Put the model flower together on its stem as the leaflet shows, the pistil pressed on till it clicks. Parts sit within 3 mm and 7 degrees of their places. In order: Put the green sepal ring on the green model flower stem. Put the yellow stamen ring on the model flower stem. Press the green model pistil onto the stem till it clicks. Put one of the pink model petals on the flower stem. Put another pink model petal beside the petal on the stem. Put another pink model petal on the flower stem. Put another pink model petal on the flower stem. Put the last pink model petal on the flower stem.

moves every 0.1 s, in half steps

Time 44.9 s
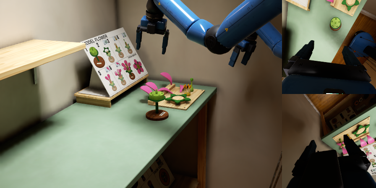C519 R615620693471594515426488434094e654589611 L509581617488597520596516478094e565558552

hold
R498504490502498500500 L502504491
R495510477502494498460 L503512479
R494514464505482495460 L504522460500498502500
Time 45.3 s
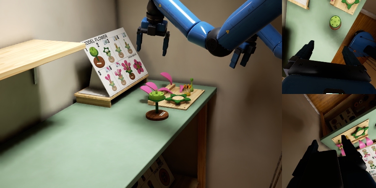C519 R614621691471594515427489433080e655590609 L509582615488597520596516478094e566560551

R491518457512466491468 L506532443503494505500
R490520455516452488500 L510540424506488507500
R491518459517442486500 L512542407506482511500
R492516463519438484500 L516540396507480513500
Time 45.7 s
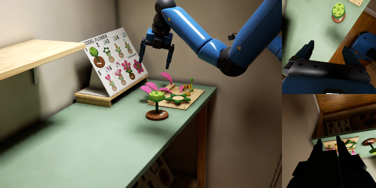C519 R612626681474595517459505409048e657590600 L512591596479595523596524489094e573573538

R490516465520436481500 L521536391506476511500
R491516467518434482500 L525530390504476507500
R491514469518434482500 L528528387501476504500
R489516468518436480500 L530526387498476500500
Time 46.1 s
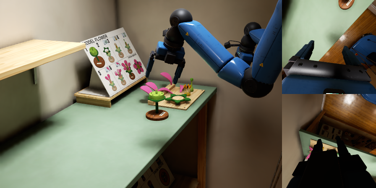C519 R610629674479596519504520402048e660590595 L517597574470593521596529506094e588585520

R486516466516436478500 L530522385496476499500
R486514466514436479500 L532520384495476497500
R488514466514436479500 L532520386495474497500
R488516464512434479500 L531518391498478498500
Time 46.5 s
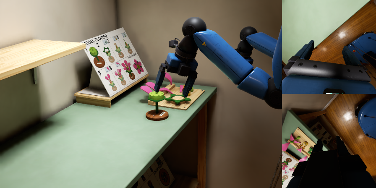C519 R607633666486597522559526424048e664590591 L525602546468594513593528525094e601589507

R488514464512434479500 L529518397498482498500
R490514463510434481500 L524516415498488498500
R489516461509432484500 L519512436500492500500
R487516462507432484500 L510510455
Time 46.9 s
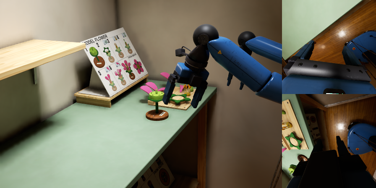C519 R604636657488597523592519466048e668589589 L530605529467594511590528532094e614590501

R490516463507432484500 L506508470
R490516463506432489500 L503504485
R491516461504432491500
R494516462505430493500 L502500498
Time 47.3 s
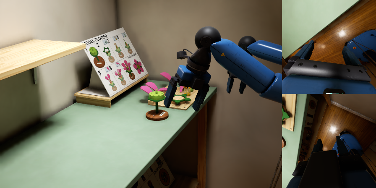C519 R602640649485597520598511518048e673588587 L530606526467594510590528532094e616590500

R494516462507430492500
R496516462507430494500 L500500500
R496514462507430496500
R498516462508434498500
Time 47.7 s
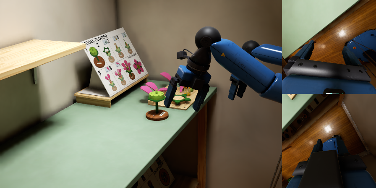C519 R601643640479596516575505566048e678587584 L530606526467594510590528532094e616590500

R497518460508438498500
R499520457508446498500
R501520457506460501500
R500516463502474502500
